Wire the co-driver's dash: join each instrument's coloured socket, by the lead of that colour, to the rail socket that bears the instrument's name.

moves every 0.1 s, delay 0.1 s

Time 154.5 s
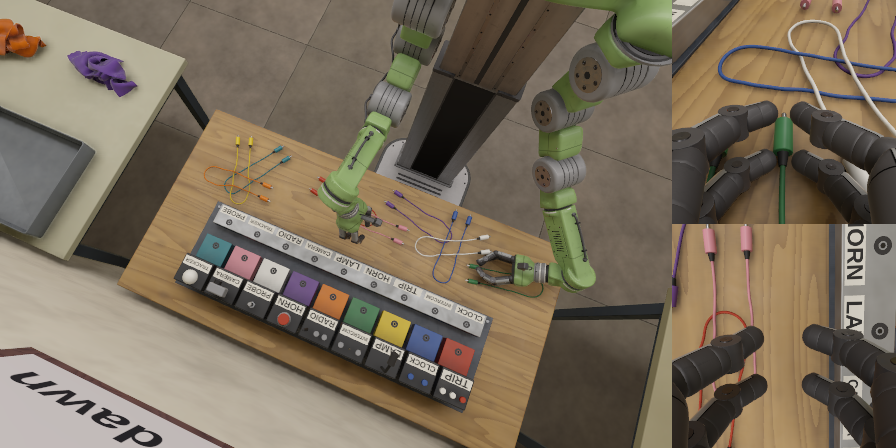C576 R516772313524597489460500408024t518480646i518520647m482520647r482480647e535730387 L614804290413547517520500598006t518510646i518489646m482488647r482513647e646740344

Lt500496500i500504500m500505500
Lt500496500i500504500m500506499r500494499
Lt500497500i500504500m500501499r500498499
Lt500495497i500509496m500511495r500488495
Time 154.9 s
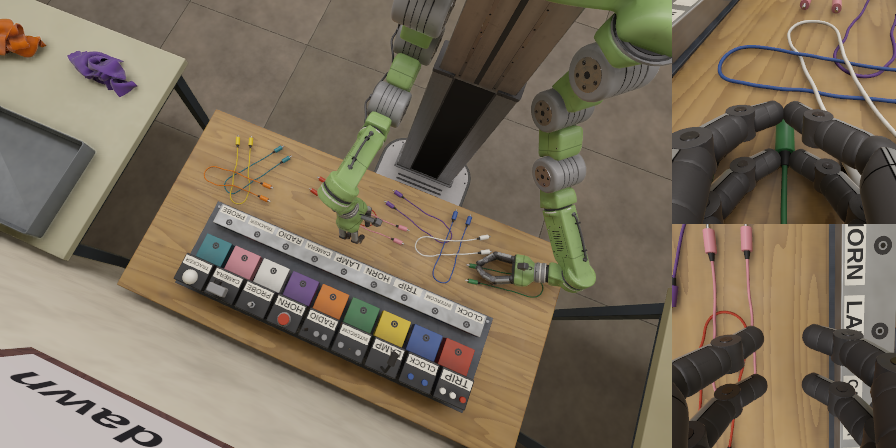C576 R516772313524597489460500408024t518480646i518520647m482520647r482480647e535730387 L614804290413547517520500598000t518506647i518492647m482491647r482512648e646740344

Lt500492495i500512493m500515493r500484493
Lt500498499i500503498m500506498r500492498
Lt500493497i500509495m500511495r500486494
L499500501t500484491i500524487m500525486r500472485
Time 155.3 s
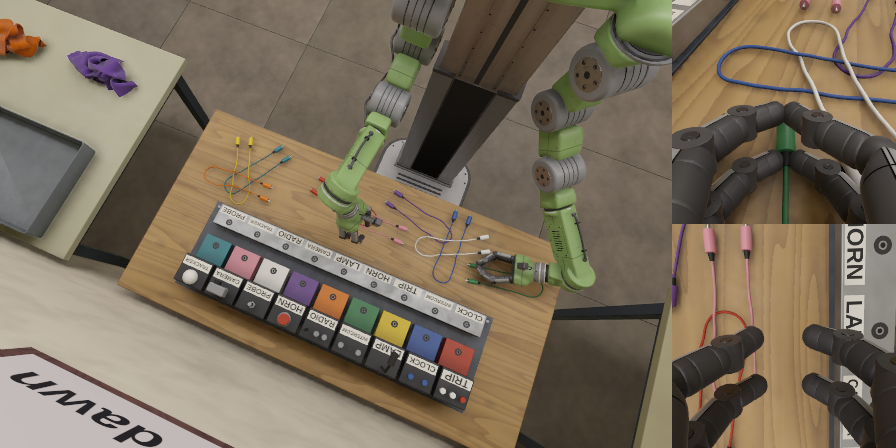C576 R516772313524597489460500408024t518480646i518520647m482520647r482480647e535730387 L614804290413547518520500598000t518506646i518493646m482492646r482511647e646740344

L499494501t500475484i500535476m500537475r500460474
L499486501499500499500t500475484i500535475m500537474r500460473
L499480501498500494500
L497477502497500489500
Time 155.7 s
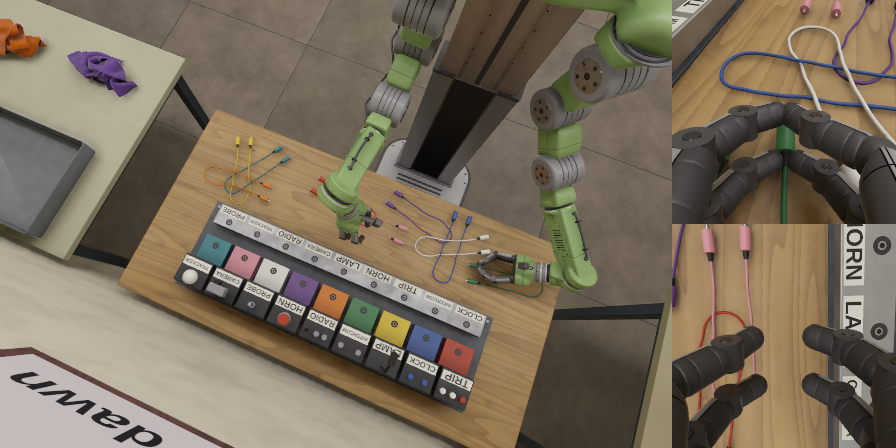C576 R516773313524597490460500408024t518480646i518520647m482520647r482480647e535730387 L614801290414548517520500598000t518504645i518495645m482492646r482510647e645740346

L496476502497501484500
L496477502497501483500
L496478501496501484500
L496479501497500486500
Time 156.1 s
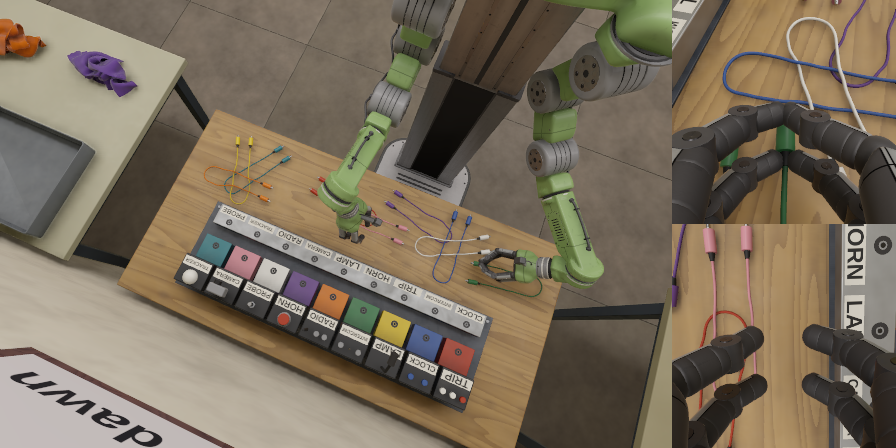C576 R516772313524597489460500408024t518480646i518520647m482520647r482480647e535730387 L613792290427567515520500598000t518504645i518495645m482492646r482510647e641737354

L498486501498500492500
L500494501
L501499501500500500500
hold
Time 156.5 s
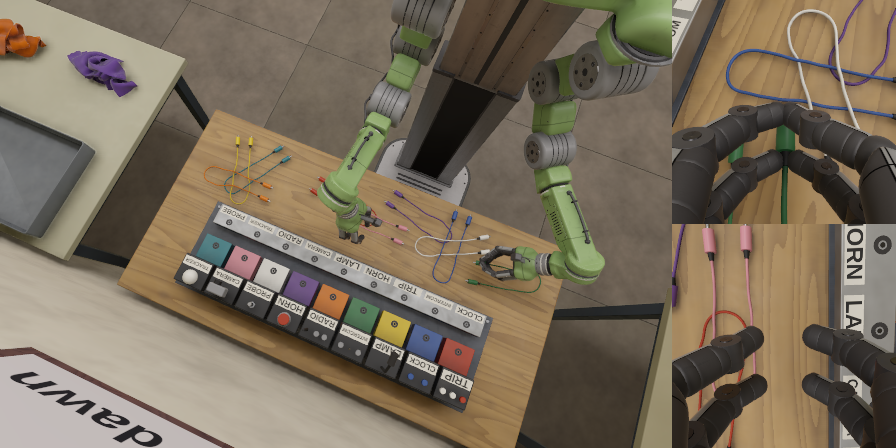C576 R516773313524597489460500408024t518480646i518520647m482520647r482480647e535730387 L612788290435574513520500598000t518504645i518495645m482492646r482510647e639735358

hold
L491494495499503495500
L482489489498506489500
L476485485496507485500
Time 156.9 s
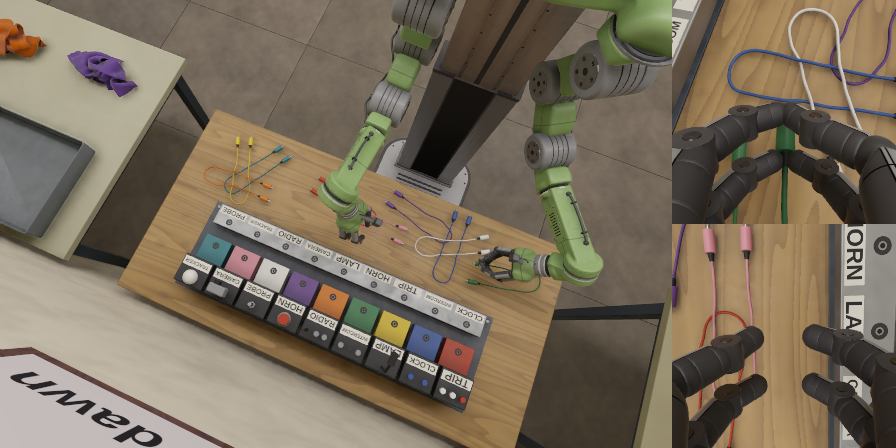C576 R516772313524597489460500408024t518480646i518520647m482520647r482480647e535730387 L610787289439578514523500597000t518504645i518495645m482492646r482510647e639735357

L476484485495507484500
L477484486494508483500
L477485486494508483500
L477486487494508483500
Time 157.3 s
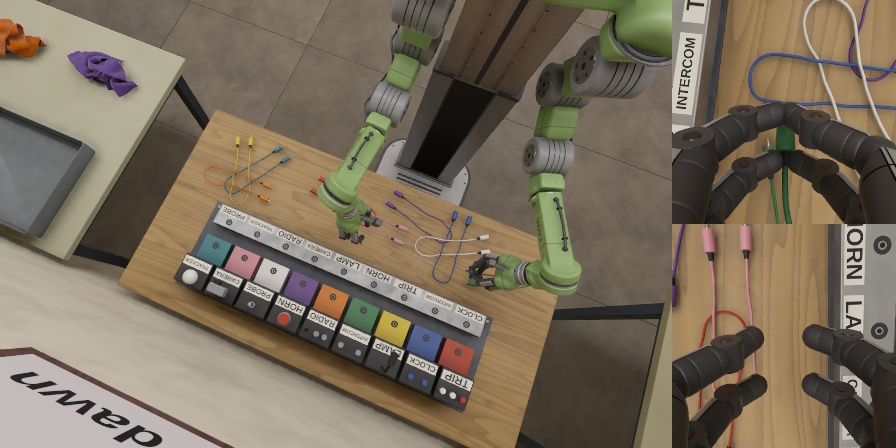C576 R516773313524597490460500408024t518480646i518520647m482520647r482480647e535730387 L601781282460591514533500594000t518504645i518495645m482492646r482510647e635732351

L477486487493508484500
L477487486492508484500
L477488486492508484500
L477490486492508484500
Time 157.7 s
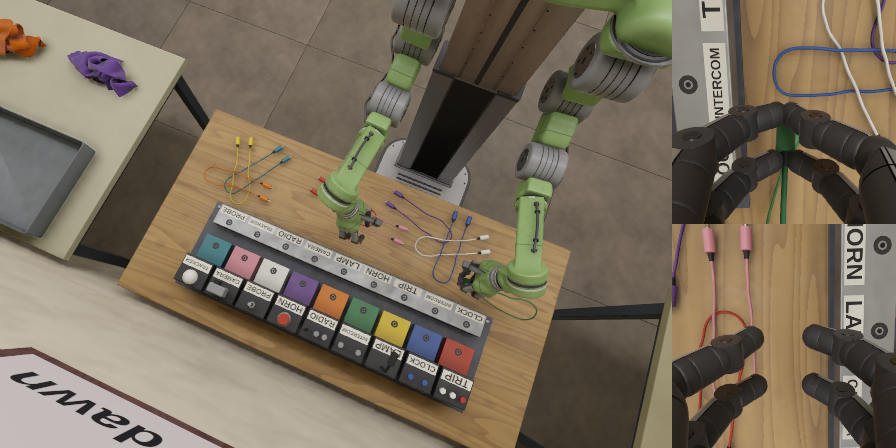C576 R516773313524597489460500408024t518480646i518520647m482520647r482480647e535730387 L592776276484598508544500590000t518504645i518495645m482492646r482510647e628728344

L477492486491508485500
L476494485490508485500
L476497485490508485500
L476500485490508486500
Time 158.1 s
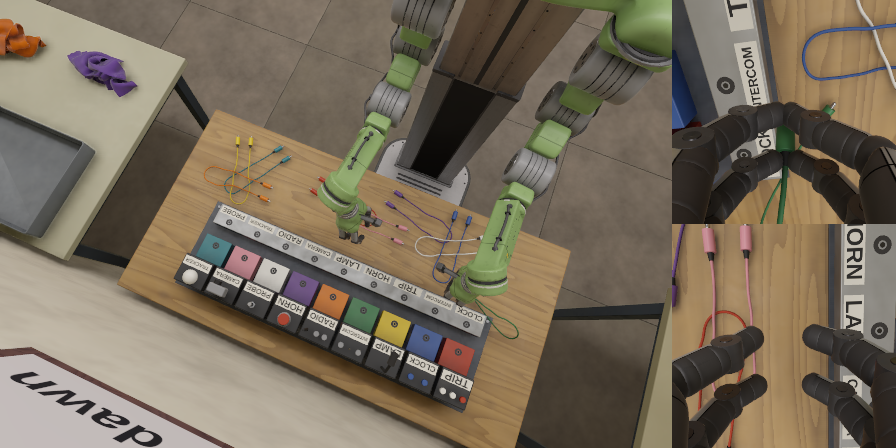C576 R516773313524597489460500408024t518480646i518520647m482520647r482480647e535730387 L583774269507600496554500584000t518504645i518495645m482492646r482510647e619726338

L477504485489508486500
L479510485489508486500
L481516487489508487500
L486521491489508488500
